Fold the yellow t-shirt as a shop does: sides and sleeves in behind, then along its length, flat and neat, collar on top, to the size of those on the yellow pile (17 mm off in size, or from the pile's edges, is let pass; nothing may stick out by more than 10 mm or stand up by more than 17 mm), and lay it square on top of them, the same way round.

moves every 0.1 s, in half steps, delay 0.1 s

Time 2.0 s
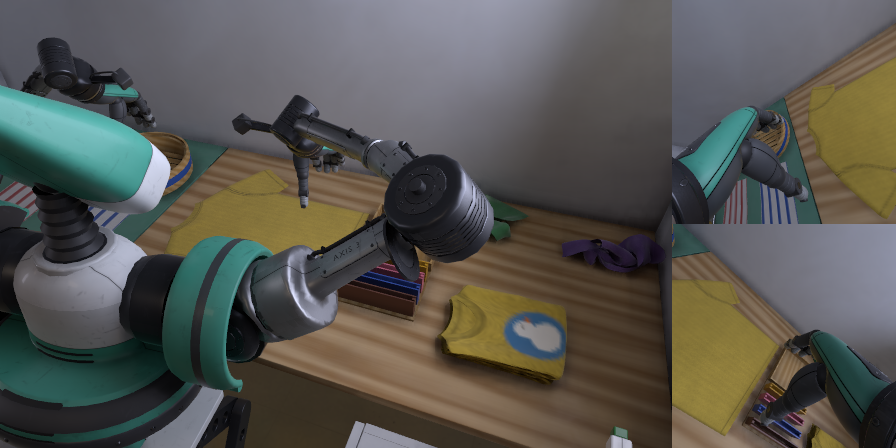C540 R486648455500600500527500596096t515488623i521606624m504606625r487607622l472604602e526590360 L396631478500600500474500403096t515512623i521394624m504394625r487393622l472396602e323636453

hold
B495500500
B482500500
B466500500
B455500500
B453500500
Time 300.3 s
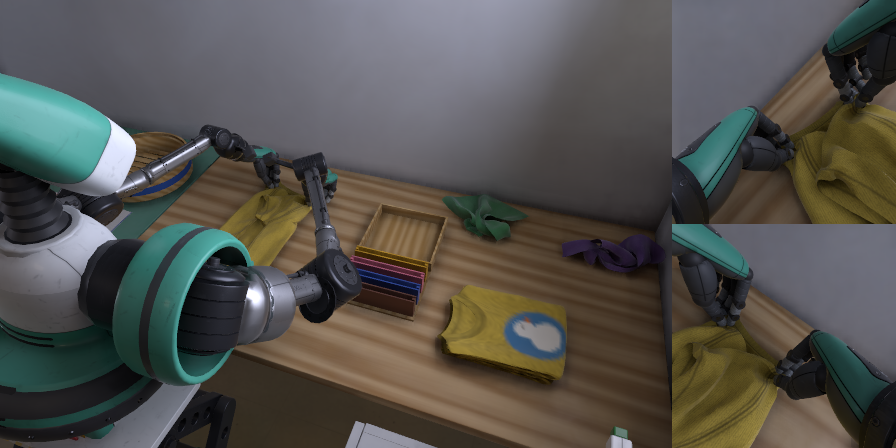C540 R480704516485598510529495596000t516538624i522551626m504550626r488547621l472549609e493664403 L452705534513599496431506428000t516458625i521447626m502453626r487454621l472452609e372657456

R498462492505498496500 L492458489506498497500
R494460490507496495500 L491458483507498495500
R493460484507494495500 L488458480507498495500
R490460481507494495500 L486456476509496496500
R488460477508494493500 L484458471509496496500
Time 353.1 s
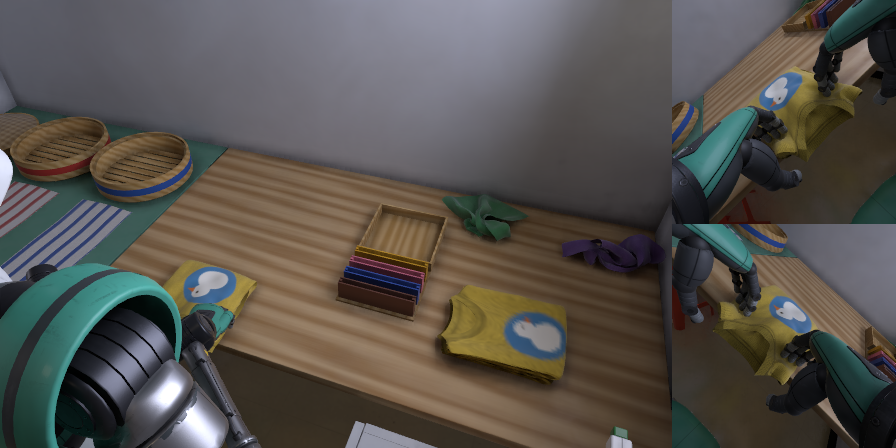C540 R431706404489599510506491599061t515509624i521584626m504585626r488585622l472587609e481666302 L398706419514599499438508422060t515491624i521415625m504416626r488415621l473413609e298666366

Ri500500499
R499502497500500500500m501498499
Lm499501500
hold
hold
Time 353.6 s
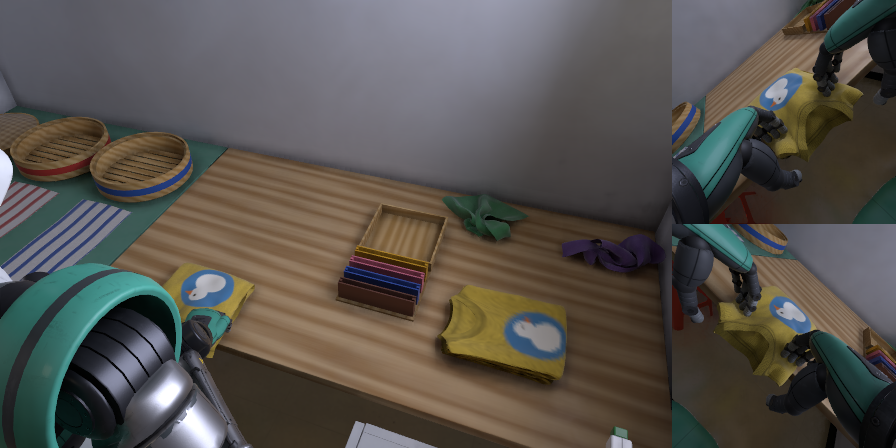C540 R431706402490599511505489599060t515509624i521584625m505584625r488585622l472587609e480665300 L397706417515599501438511423060t515491624i521415625m504416625r488415621l473413609e296665364

Lr500499500
Lm500501501
Rm499498500
hold
R500500500503500499500 L500500500503500499500r499500501
R500498500508500498500i500499501m500499501 L498500499508500498500
R498498499512500495500 L498498499512500495500r500501500
R497498496515500494500 L499498497515500494500
R499500497517500494500 L499500497517498494500
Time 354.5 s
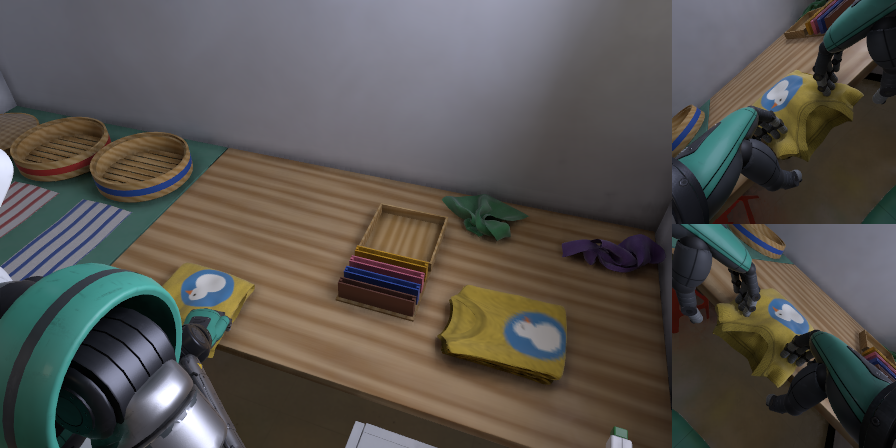C540 R431706402492598516505484599059t515509624i521584626m504583626r488585622l472587609e480665298 L397706417517598506438516423060t515491624i521415625m504416626r487415622l473413609e295664361

R501504498520500493500i500501499m500501499 L500504500521498491500m500499500r500499500
R500506500523500492500 L500506500523500492500
R498506499524502490500i500501500m500501500 L498506499524500490500
R499508497524502490500 L498506499524498490500
R501508498524500490500 L500508500524498490500
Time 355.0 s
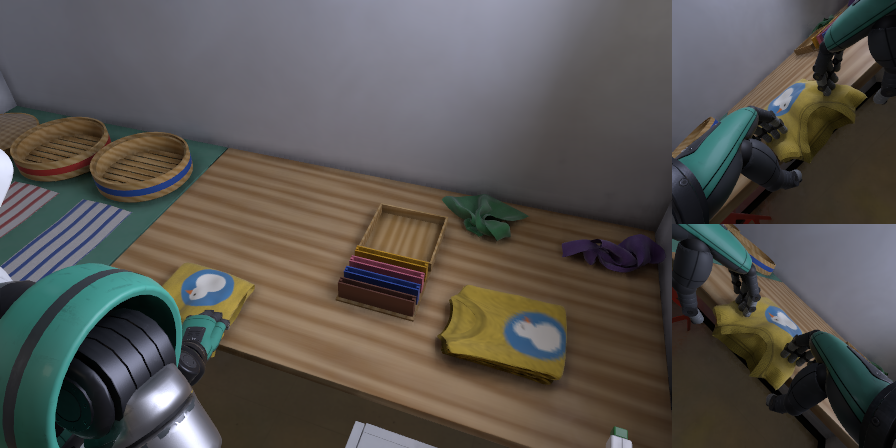C540 R431706403499594535504465594060t515509624i521584625m504584625r488585622l472587609e475664290 L397707417524594525440535428060t515491624i521415625m504416626r487415622l473413609e294663351

R500508500526500490500 L500508500526500490500
R500508500526500490500e454498467 L500508500526500490500
R500508500524500490500 L499508502524500490500
R502508501523500492500 L500506504523498492500
R502508501521500491500 L500508504523498492500
